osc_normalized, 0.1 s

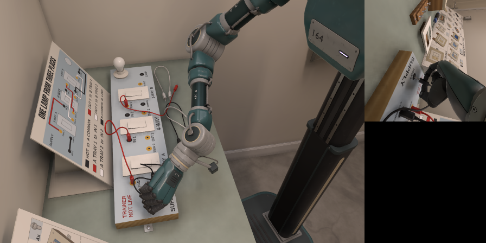R 541 -17 60, 67 -35 -65, 47 88 1, 1, tips 18 35 106, 21 55 108, 7 45 63, -10 43 56, -22 42 51. Base. Camera 609 394 787, -28 -63 -72, -92 39 1

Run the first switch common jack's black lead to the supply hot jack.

[-0.005, 0.000, -0.004, -0.002, -0.010, 0.006, 1.00, 0.000, 0.000, 0.000, 0.000, 0.000, 0.000, 0.000, 0.000, 0.000, 0.000, 0.000, 0.000, 0.000, 0.000, 0.000, 0.000, 0.000, 0.000]
